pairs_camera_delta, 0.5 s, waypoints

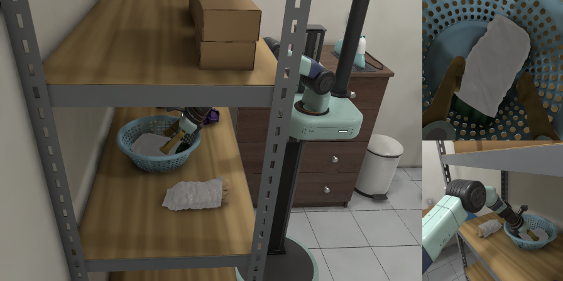R -138 1 1154, -67 61 43, 1 -57 82, 76. Camera 673, 4 -85 -53

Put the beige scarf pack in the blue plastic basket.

position x=+12 y=-26 z=-52 rotation rx=+4.6 ry=-2.8 rz=+7.0 grip=+24
